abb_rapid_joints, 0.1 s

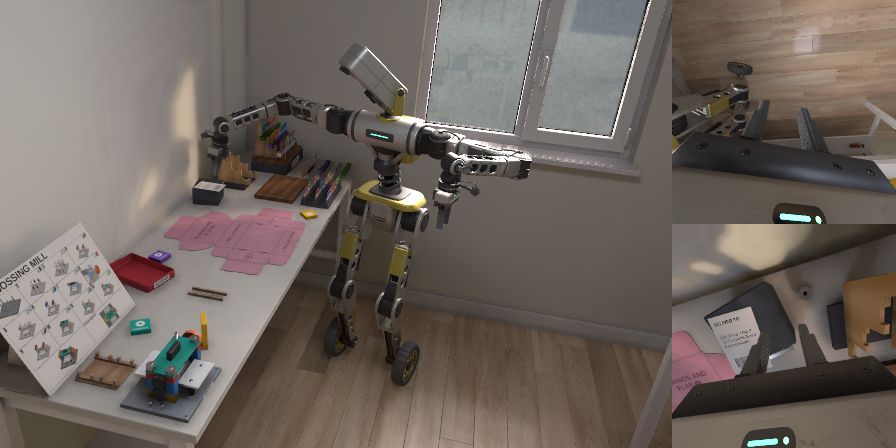R joints 85 103 -101 74 89 -68 47, 240 -707 118, 5 -16 -99, -97 -26 0, 40. L joints 74 87 -65 121 95 -98 -55, 331 369 229, 0 -2 -100, 100 0 0, 40. Torso joints 444. Base. Camera 2057 938 1072, -78 -44 -44, -52 85 6
T_ROB_R: MoveAbsJ [84.6,103.4,-101.2,74.2,88.6,-67.7,47.1], vmax, fine, tool0;
T_ROB_R: g_MoveTo 39.7;
T_ROB_L: MoveAbsJ [74.1,86.9,-65.3,121.5,94.7,-97.5,-55.0], vmax, fine, tool0;
T_ROB_L: g_MoveTo 40.3;
Set_torso [444.3];
Set_base [0.0,0.0,0.0];

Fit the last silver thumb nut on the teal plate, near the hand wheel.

T_ROB_R: MoveAbsJ [85.1,102.8,-104.2,67.7,91.8,-64.9,39.0], vmax, fine, tool0;
T_ROB_L: MoveAbsJ [74.3,86.8,-65.7,121.5,94.6,-97.4,-55.0], vmax, fine, tool0;
